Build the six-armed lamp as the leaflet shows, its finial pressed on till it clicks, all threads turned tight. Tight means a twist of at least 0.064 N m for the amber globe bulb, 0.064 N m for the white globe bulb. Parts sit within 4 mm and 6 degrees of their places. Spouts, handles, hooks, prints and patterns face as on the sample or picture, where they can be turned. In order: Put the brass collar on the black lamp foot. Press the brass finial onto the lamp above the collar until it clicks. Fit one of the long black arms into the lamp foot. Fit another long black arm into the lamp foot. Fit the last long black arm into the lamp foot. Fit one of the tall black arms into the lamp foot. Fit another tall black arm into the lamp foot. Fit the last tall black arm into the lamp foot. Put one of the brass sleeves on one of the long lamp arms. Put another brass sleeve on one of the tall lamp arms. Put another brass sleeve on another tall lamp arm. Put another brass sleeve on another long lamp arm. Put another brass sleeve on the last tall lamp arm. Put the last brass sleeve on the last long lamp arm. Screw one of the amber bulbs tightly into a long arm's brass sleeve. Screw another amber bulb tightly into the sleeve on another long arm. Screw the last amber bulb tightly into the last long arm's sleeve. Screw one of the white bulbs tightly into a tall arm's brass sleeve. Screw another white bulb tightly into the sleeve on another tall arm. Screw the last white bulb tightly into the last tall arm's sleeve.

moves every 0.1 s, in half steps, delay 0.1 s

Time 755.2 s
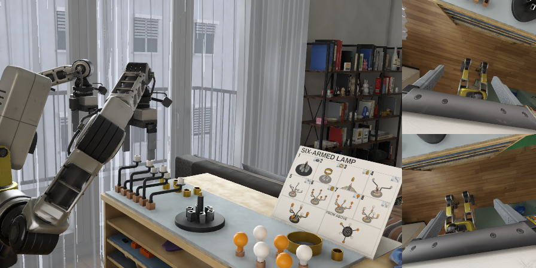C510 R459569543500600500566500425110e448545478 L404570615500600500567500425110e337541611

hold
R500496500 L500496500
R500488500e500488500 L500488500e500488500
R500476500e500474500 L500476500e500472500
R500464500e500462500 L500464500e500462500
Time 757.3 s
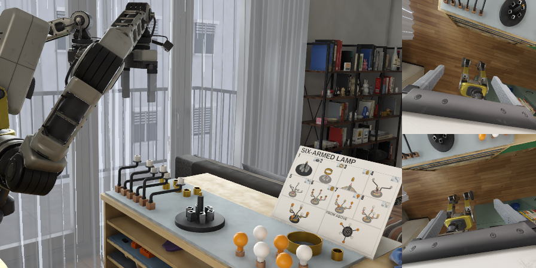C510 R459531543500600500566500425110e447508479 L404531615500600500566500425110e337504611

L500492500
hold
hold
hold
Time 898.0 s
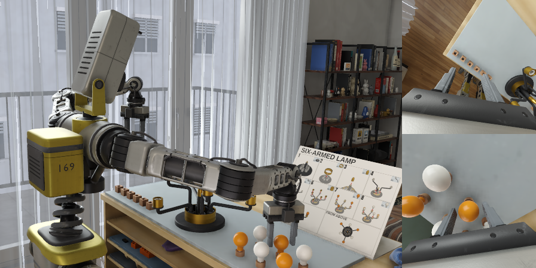C510 R564639556500600500598500520059e522573499 L435588696500600501589501455060e366552689

Re500500500
hold
R500500500500500500482
hold
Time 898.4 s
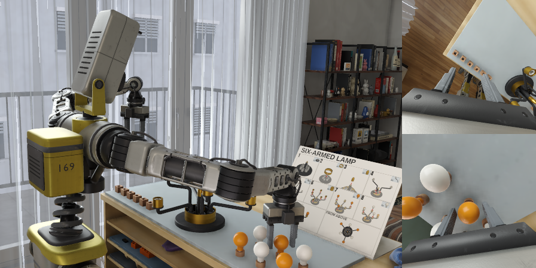C510 R564640556500600500598500520051e522573499 L435588696500600501589500455060e366552689

hold
hold
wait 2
R498486500500500500496
R498470500
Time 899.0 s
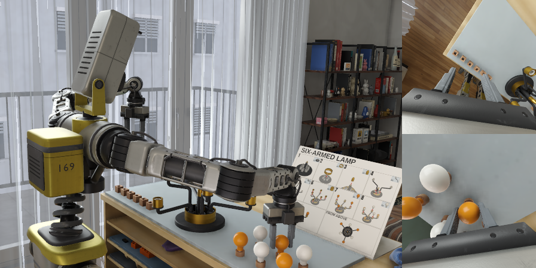C510 R564639556500600500598500521043e522573498 L435588696500600501589501455060e366552689

R497452506500494500500
R496442516500484500505
R489444535500462500500
R481452556502442500500
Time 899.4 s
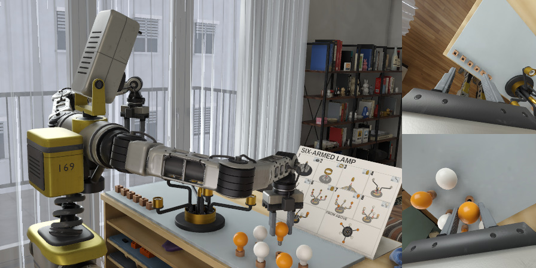C510 R563629558500600500596500530043e522571498 L435588696500600501589501455060e366552689

R477456567502430500500
R475458571500426500500e519484547
R475458571500424500500
R475456571502424500500
